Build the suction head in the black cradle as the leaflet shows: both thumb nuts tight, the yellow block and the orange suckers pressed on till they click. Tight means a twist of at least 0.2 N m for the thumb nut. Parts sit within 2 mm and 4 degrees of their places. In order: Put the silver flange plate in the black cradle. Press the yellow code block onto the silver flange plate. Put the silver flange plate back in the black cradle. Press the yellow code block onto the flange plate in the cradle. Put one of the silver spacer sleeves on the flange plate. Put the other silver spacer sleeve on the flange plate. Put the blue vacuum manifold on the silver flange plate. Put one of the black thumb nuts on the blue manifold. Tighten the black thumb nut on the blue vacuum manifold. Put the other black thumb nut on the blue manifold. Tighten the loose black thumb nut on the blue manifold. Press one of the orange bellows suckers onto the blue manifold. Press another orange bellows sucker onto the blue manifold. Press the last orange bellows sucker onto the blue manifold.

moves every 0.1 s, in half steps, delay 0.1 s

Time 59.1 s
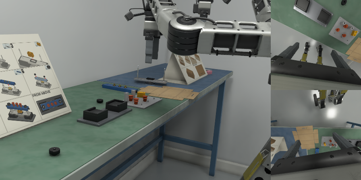C513 R571515576500600500478500403110e635461610 L517537513500600500522500597110e533511449

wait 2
R503500505500504500500
R505500511500510500500
R507500519501516502500
R508502525499520503500e525510506
R513504532499526503500e530514507
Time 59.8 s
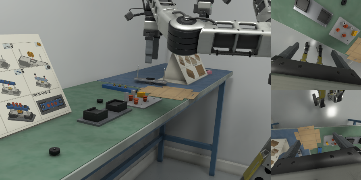C513 R572515579499600500469500405110e637462611 L517537513500600500522500597110e533511449

R517504536499532503500e534518510
R520506537498536504500e538522512
R522510540498540504500e541528513
R524516539495542503500e540536515
R526520538494544501500e538542516
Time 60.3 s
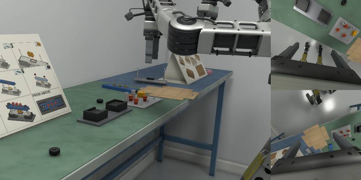C513 R577517589495600499440496420110e646468613 L517537513500600500522500597110e533511449

R524524535491544501500e535544516
R522530529491544501500e531550516
R521534522490544499500e525556518
R517538516489544497500e518558517
R511540507488542496500e510558517
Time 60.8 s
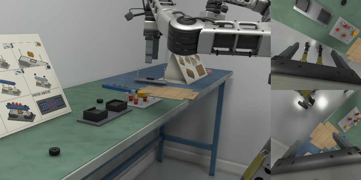C513 R583525597493599491413490453110e656482618 L517537513500600500522500597110e533511449

R507540500490538495500e502558518
R503540493491536494500e493560519
R496540486491532494500e484554517
R491538482493528493500e477550516
R489534478496526493500e467548515
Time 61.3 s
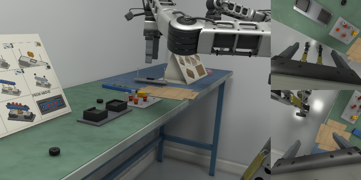C513 R584536595494599484401491486110e656498623 L517537513500600500522500597110e533511449

R487530475499524491500e464540515
R487526475502520492500e461530512
R485522476503518493500e459526509
R485518476506516494500e458522507
R486514478509516495500
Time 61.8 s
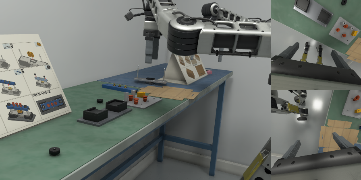C513 R580543589497599486400498506110e646508626 L517537513500600500522500597110e533511449

R487512482510514496500
R489510486510512496500
R490506487508510498500e467502504
R489504490509508499500
R491502494509508499500
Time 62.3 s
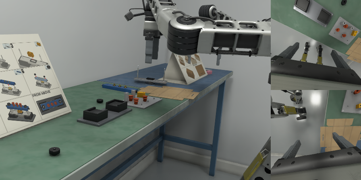C513 R577546585500600495402501518110e634512627 L517537513500600500522500597110e533511449

R497504495506506499500e485488502
R496502498504504500500
R498498497503504501500
R499500498
hold
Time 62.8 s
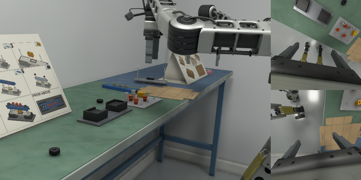C513 R576547584500600499403500523110e630511627 L517537513500600500522500597110e533511449

hold
hold
B503500505
B512500519
B523501537
R495502499502498499500 L495502499 B532502551
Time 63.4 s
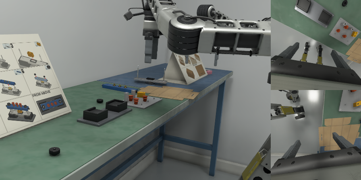C513 R573546583500600499402500521110e625511628 L516536511500600500520500598110e533511447

L496502497 B536502557
R499500498 B535501556
L502500499 B529501546
B518501529
L503498501 B508500510
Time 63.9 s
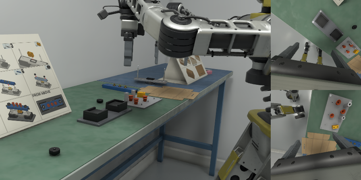C513 R538547572500600500400500500110e582511626 L497537489500600500501500600110e527511431

R505498503 B512500494
R503500503 B526500484
B541499479
B548499476
R501500502500502500500 L499502503 B546499477
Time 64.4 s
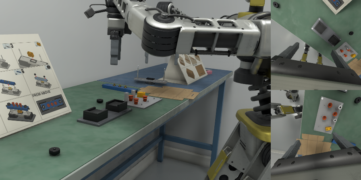C513 R528547573500600500400500502110e573511627 L485536492500600500503500600110e513511432

B535499482
R502498499 B519500491
hold
R504498498
hold
